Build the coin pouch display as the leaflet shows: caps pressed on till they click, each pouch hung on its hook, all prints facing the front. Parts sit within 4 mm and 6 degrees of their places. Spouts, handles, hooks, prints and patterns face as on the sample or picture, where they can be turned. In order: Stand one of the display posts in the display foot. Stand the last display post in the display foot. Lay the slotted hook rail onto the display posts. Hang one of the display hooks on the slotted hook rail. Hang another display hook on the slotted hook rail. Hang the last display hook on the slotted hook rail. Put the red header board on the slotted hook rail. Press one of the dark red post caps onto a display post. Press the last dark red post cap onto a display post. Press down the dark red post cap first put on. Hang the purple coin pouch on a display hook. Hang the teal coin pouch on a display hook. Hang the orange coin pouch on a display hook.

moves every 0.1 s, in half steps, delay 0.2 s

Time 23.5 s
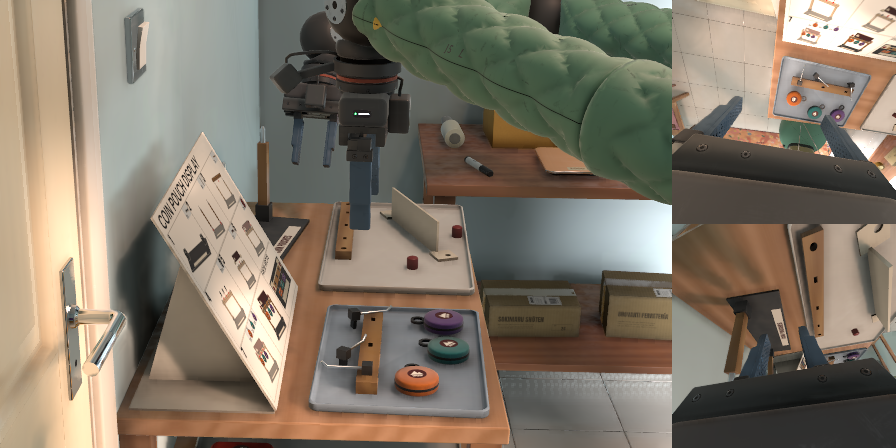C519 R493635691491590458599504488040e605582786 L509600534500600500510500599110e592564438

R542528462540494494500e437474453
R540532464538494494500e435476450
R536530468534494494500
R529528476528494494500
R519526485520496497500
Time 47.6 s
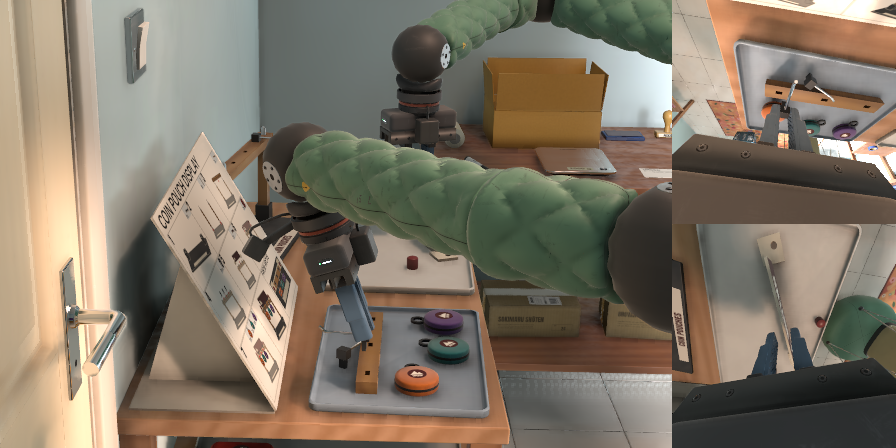C519 R533639677500600500594500533020e602571783 L509641551533594498518496598013e571578453

L484476545513536509500
L485478547511536509500
L485480547511538509500
L485480547510538507500e459498546
L485480547510538507500
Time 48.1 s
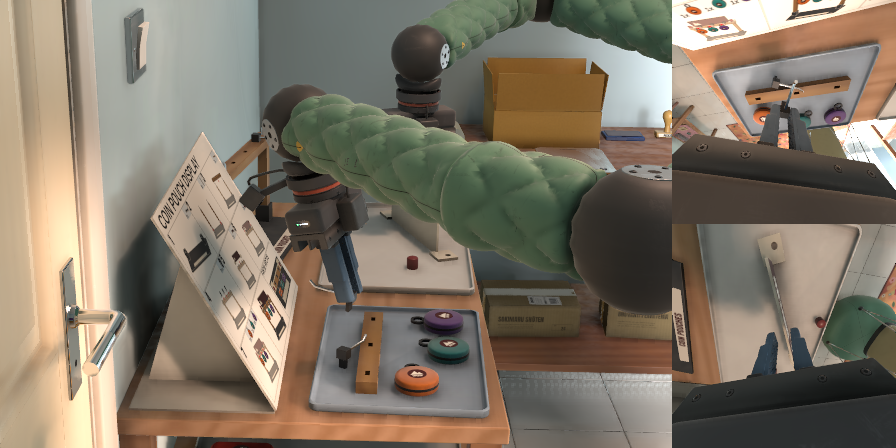C519 R533639676500600500594500533020e602571783 L505634562525597498549489587013e565578459

L485482547510538507500
L485482547511538509500
L484484545509536510500
L483482547509538510500
L483484549507538510500
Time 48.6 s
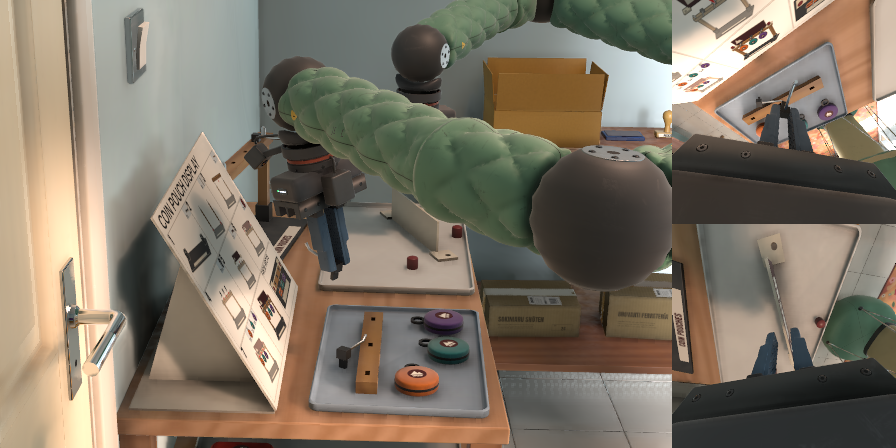C519 R533639677500600500594500533020e602571783 L501630574518598500576486564013e559576467

L485486547506538508500e463500550
L485484547506538508500e463500552
L485484547507538510500
L485486547505536510500
L483484549505538510500
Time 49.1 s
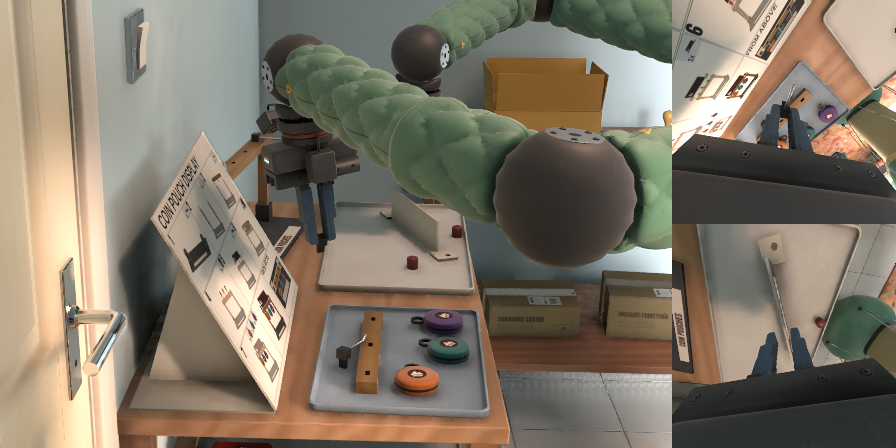C519 R533639677500600500594500533020e602571783 L496626587511599501593489534013e552574476

L483486547505538510500
L485488547505538510500
L485486547503538510500
L483484547503540510500e469500556
L483486547501538510500
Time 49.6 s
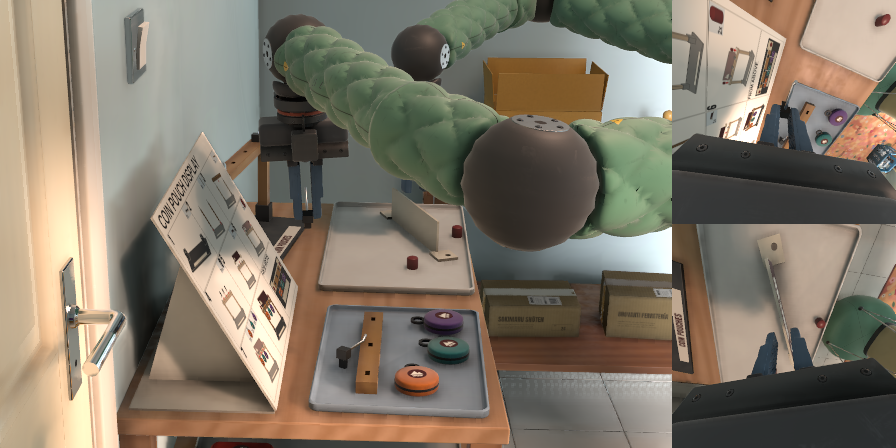C519 R533639677500600500594500533020e602571783 L491622599503600502600497500013e546574485

L485486547501538510500
L485488547501538510500
L483488547501538510500
L483488547501538510500
L485488547499538510500
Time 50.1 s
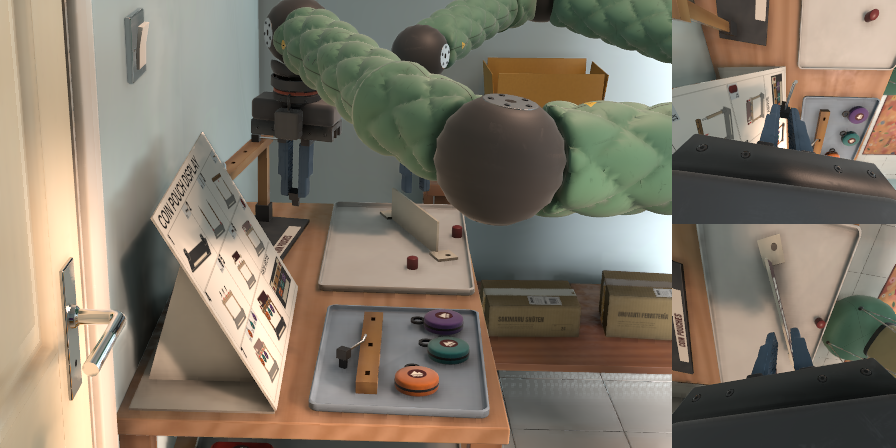C519 R533639677500600500594500533020e602571783 L486619612496600503594505466013e542571496

L484488545499538510500e477504555
L485488547499538510500e477500559
L485488547497538510500
L482490545497538510500
L483488547497538510500
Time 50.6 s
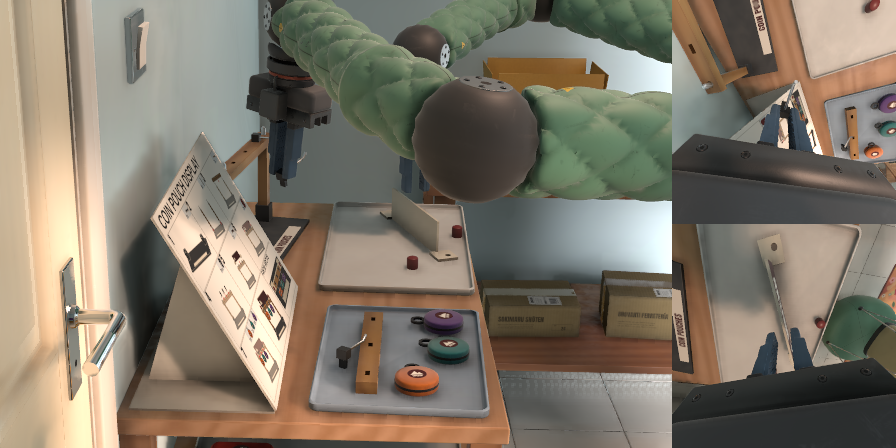C519 R533639677500600500594500533020e602571783 L482616625489599504576511436013e538569506

L483488547497538510500
L485488549495538510500
L484490545495538510500
L485490547495538510500e483506561
L483490547493538512500e485504561
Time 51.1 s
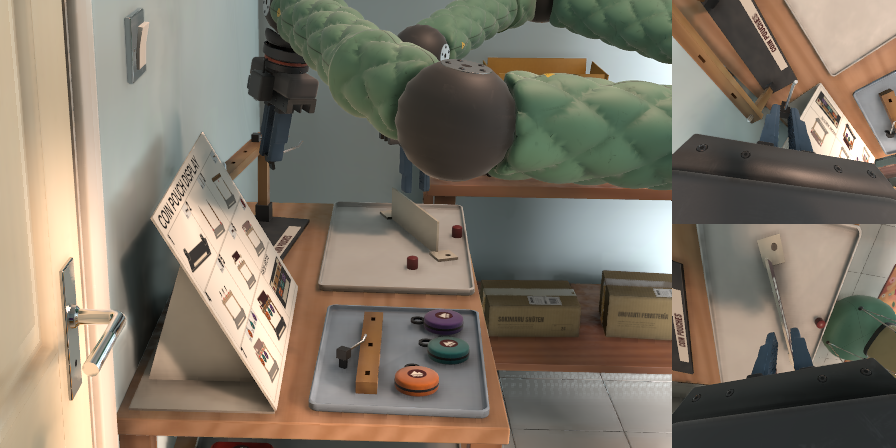C519 R533639677500600500594500533020e602571783 L477613637482598505549513414013e535567518

L483490547493536512500e485504563
L485494547493536510500e486510565
L483492547493536510500e487508563
L485494549493538510500
L483494547491536513500
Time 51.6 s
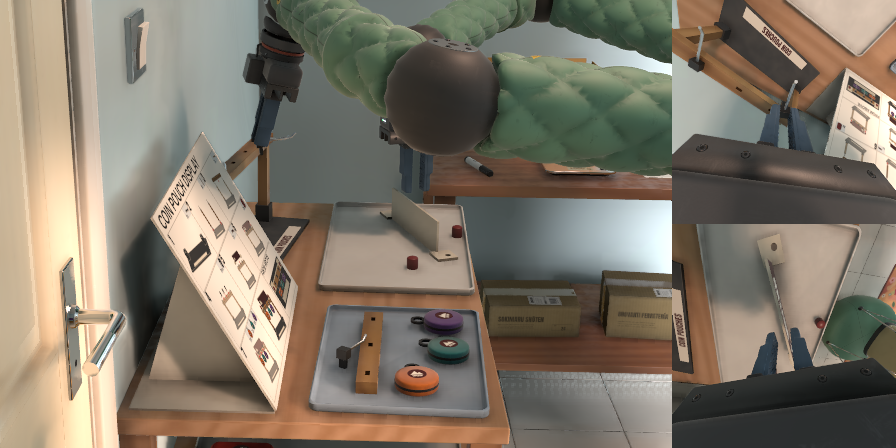C519 R533639677500600500594500533020e602571783 L472611650474597505516510402013e533564529

L485498547491536511500
L483500547491530511500
L484504545492526508500
L490512535496516506500
L495516518
